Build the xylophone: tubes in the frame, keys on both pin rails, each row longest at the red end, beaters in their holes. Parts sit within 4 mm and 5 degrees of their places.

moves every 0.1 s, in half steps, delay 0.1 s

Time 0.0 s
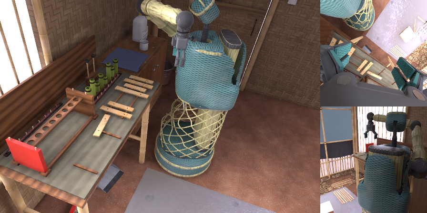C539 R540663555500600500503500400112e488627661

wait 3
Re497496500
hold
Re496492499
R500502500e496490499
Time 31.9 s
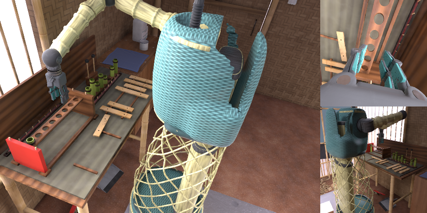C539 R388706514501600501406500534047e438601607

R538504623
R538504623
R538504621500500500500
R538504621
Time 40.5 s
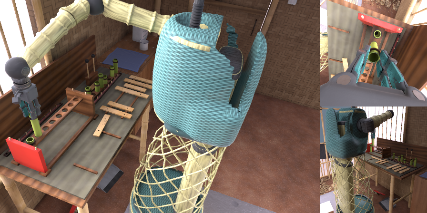C539 R372693462501600501406500534029e429598560

R500540500
R500556500
R498566499501500498500
R498570499
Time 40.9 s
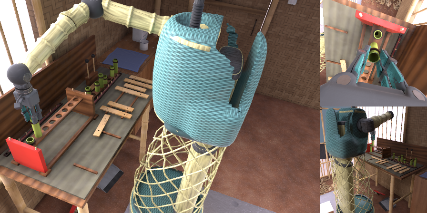C539 R372701462501600501406501534029e427603559

R499572502
R500568503
R502564501
R502546501
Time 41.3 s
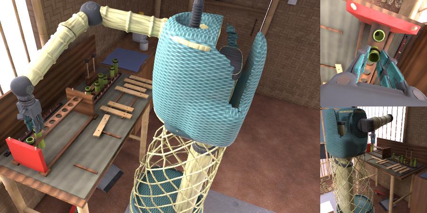C539 R372716462502600501406501534029e426612557

R500528500
R500512500
hold
hold
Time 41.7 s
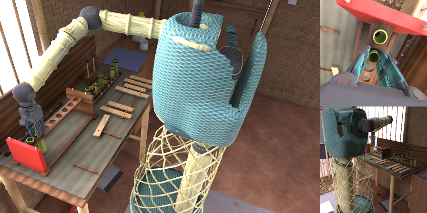C539 R372722462502600501406501534029e425616556

R502504501500500500513
hold
hold
hold
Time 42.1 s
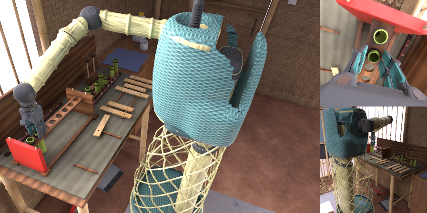C539 R372723462501600501406501534042e425616556

R500494500
R500482500
R502462501
R502442504
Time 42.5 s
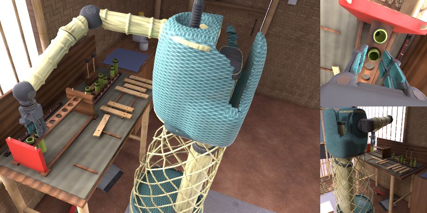C539 R372720462501600501406501534042e426615557

R507432523e510442533
R516442551e513440555
R526460581
R533482604
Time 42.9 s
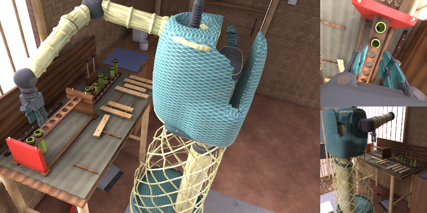C539 R375707469501600501406500534042e427604564

R538498618500500500505
R540506622
R541508620
R539508619
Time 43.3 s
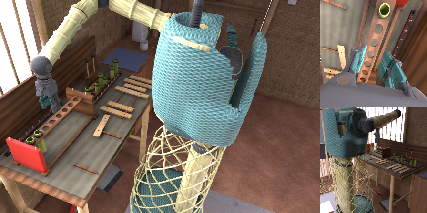C539 R384706497500600501406500534047e434596592

R538508621
R540508625
R540508622
R541508620
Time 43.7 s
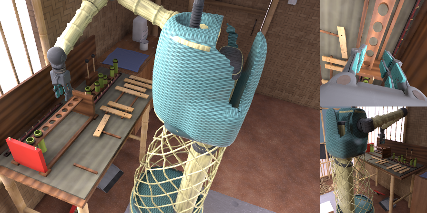C539 R392707524500600501406500534047e444593615

R539508619
R538508618
R538508618
R538508618
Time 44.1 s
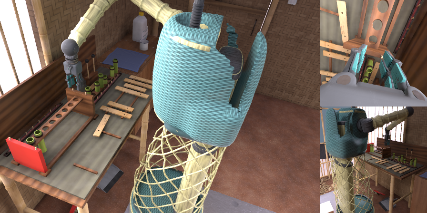C539 R400708546501600501406500534047e455592630

R538508618
R538508618
R538508618
R539508619
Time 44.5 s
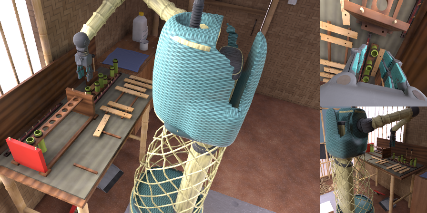C539 R408709572501600501406501534047e471591649

R539506619
R539506619
R539508619e599516562
R536508619
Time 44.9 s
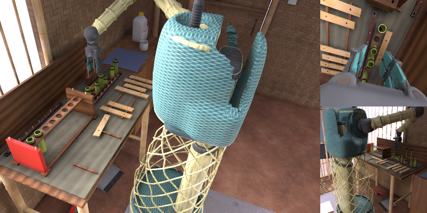C539 R417711598501600500406501534047e492593664

R538508618
R538506621
R538506618
R538506618
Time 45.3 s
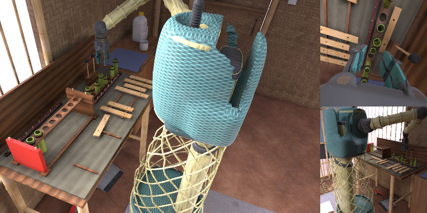C539 R425712624501600500406501534047e513598676

R539508616e592530528
R539508619
R535510611
R531514600
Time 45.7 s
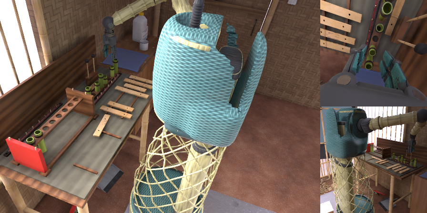C539 R435714652501600500406501534047e538605683

R524524580
R520534556
R511536531
R505530514
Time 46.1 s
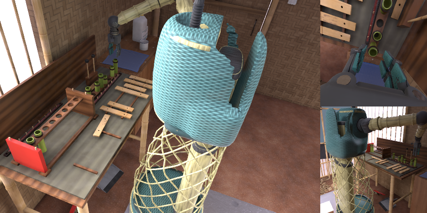C539 R439719665501600500406501534047e544609684

R500518503
hold
hold
R498500496
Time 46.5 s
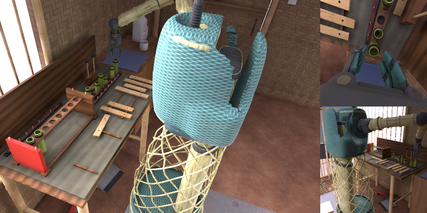C539 R439722666501600500406501534047e543610684

hold
R497506498
R500514497
R501522496
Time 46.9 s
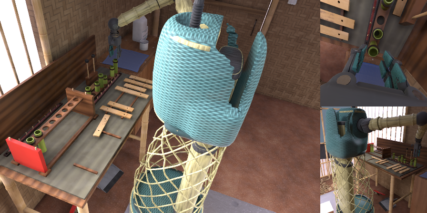C539 R439723666501600501406501534047e543610684

R500528497
R500530497
R500528497
R500520497
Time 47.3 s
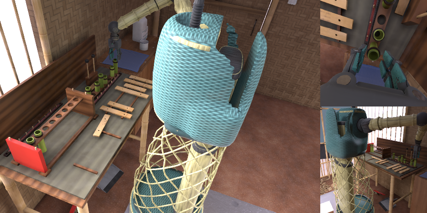C539 R439729665502600501406501534047e540611684

R498510499
hold
hold
R501500498500500500478
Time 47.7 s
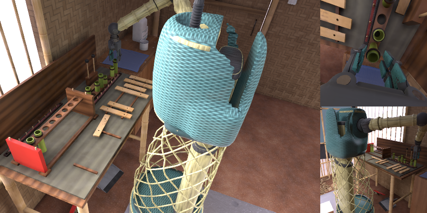C539 R439730665501600501406501534047e539611684

hold
hold
hold
hold
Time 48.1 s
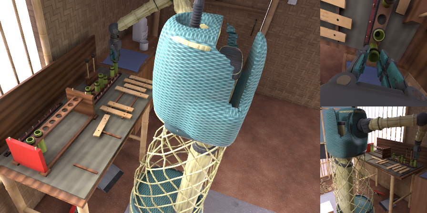C539 R439730665501600501406501534029e539611684

hold
R500502497500500500494
hold
R501502496
R501502496
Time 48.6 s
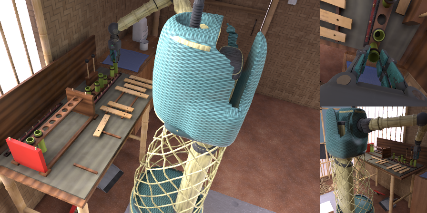C539 R439730665501600501406501534029e539611684

hold
R500502497
hold
R500500497
R501490498
R501474498
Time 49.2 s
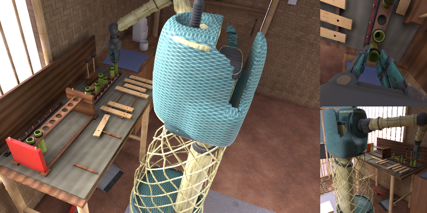C539 R439730665502600501406501534028e539611684

R500444500
R500420497
R499400492e540484501
R497394485e536482500
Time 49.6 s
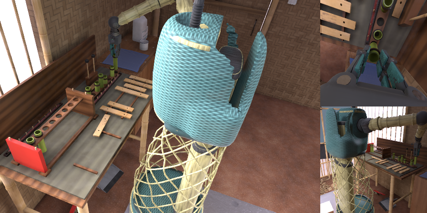C539 R439716665501600500406501534028e544609684

R490400470e515476497
R484408452
R477422429
R471432410
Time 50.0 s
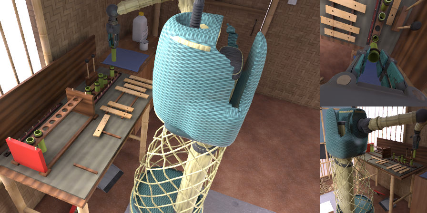C539 R437695657501600500406501534028e548604684

R467446393
R464460383
R460472378
R458482374
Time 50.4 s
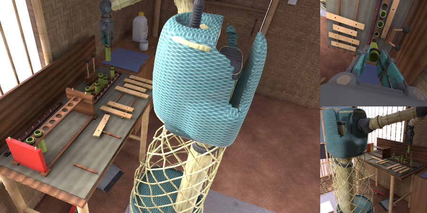C539 R429684634501600501406501534028e536594680

R458490374e409458465
R458494374e407466460
R460496373
R458498374
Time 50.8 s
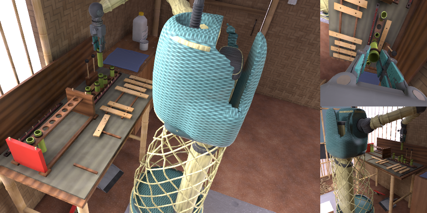C539 R420682607502600501406501534028e515584672

R457496376
R458496374
R460498375
R458496374
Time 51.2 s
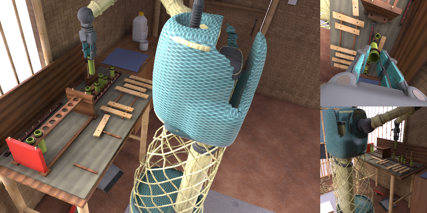C539 R412680581502600501406501534028e493577658

R460498375e412486424
R458496374e416490422
R458496374
R459496377
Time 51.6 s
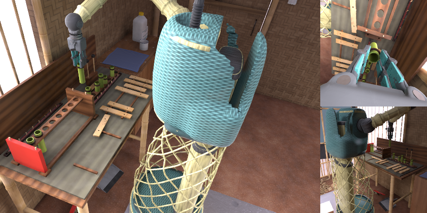C539 R403679554502600502406501534028e473573641

R458496374
R458498374
R458498374
R457496376
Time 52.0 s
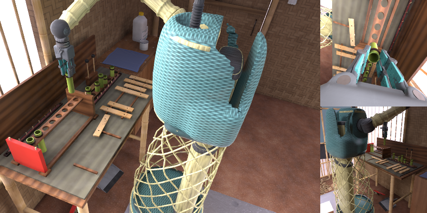C539 R394678527502600502406501534028e456573620

R459496377
R460496375
R459498377
R458502378
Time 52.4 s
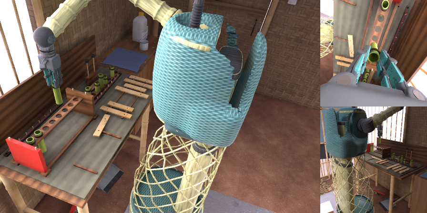C539 R385677497502600502406501534028e441576592

R461514387
R466524400
R474536429
R483546457
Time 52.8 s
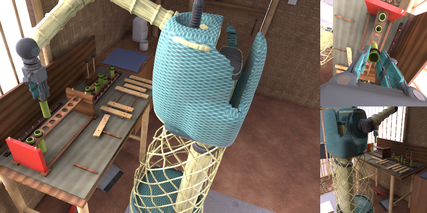C539 R378680477502600502406501534028e435581575

R489540481
R496528495
R499514502
hold
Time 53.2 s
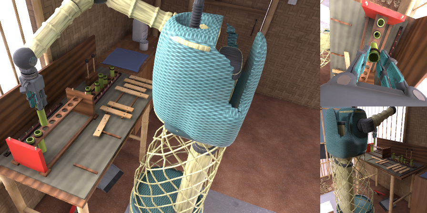C539 R376688473501600501406500534028e432587569

R500502500
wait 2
R500502503
R500506503
R500516503
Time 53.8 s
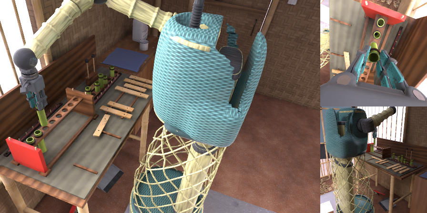C539 R376688473501600501406500534028e432587569

R499528504
R499536504
R499534504
R499526502
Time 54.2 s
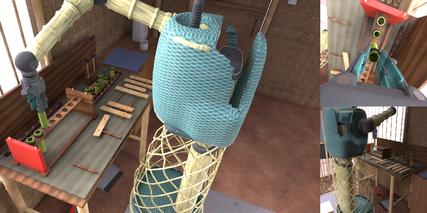C539 R376694474501600501406501534028e431590569

R501520498
R501526498e498504493
R500540500e497506490
R500554500e495518491
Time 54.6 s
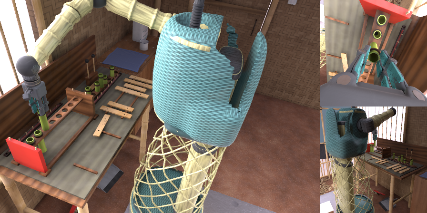C539 R376698474501600501406500534028e431592568

R501564498e492528491
R501568498500500503500e491534493
R502568501e492532494
R502564501e493528492
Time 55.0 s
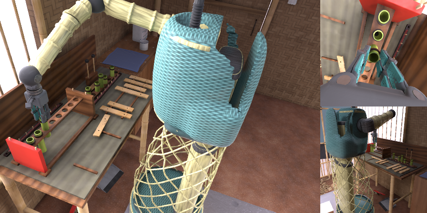C539 R376710474500600501406500534029e429598566

R500552500
R500538500
R499520502
hold
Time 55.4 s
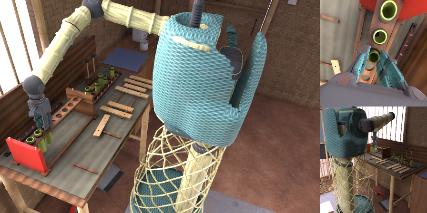C539 R377721474500600501406499534028e427605564

hold
R499504502500500500513
R500504503
hold
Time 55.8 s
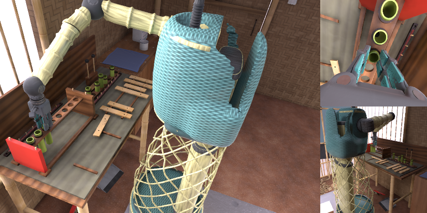C539 R376722474500600501406500534031e427605564

hold
R501494498
R501482498
R502466501
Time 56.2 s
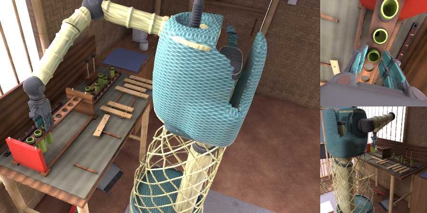C539 R377721474500600501406499534042e427604565

R502448507
R507444523
R517456553
R526474584501500498505
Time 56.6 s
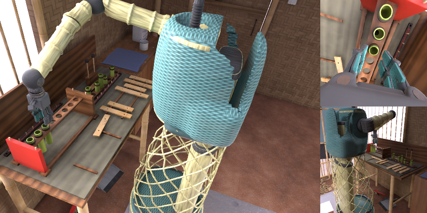C539 R377712476500600501406499534042e429598568

R533488607
R538500621e535464605
R538504621498500499500e539468603
R540504622
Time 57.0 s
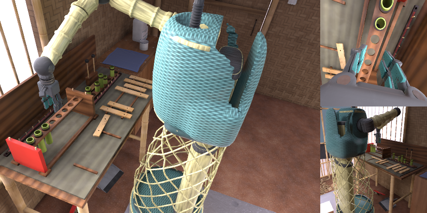C539 R385708501500600501406499534047e437589593

R538502623
R538502623
R537504625
R538504623
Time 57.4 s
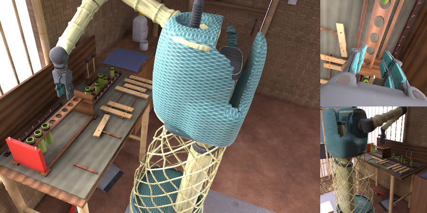C539 R393708527500600500406500534047e448585616

R538504621
R536502619
R536502619
R538504621
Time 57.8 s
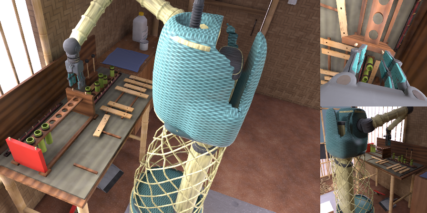C539 R400709551500600500406500534047e458584631

R536502619
R538502621501500498500
R538504621
R536508619
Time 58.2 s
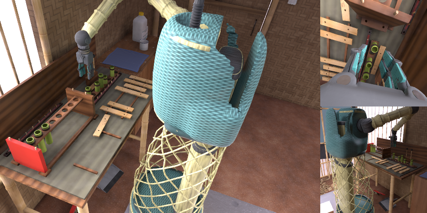C539 R410709580501600500406501534047e481585654

R536516619
R535526611
R530538599
R524548574
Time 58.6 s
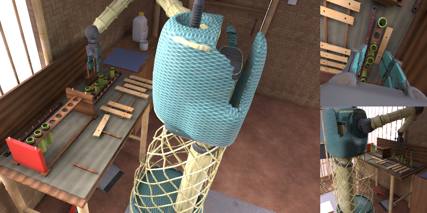C539 R417712602501600500406501534047e494588664

R516554548
R506548525
R501536508
R500520500
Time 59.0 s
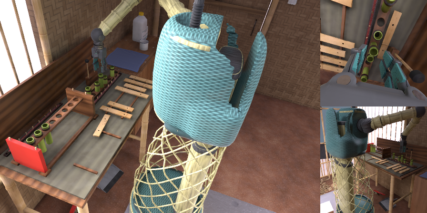C539 R421722614501600500406501534047e500594669

hold
hold
R498502496
R498502496
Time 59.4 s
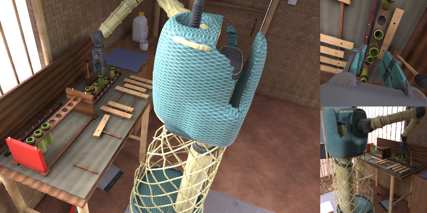C539 R421725615501600501406501534047e499595668

R500506497
R500514500
R500522500
R500528500
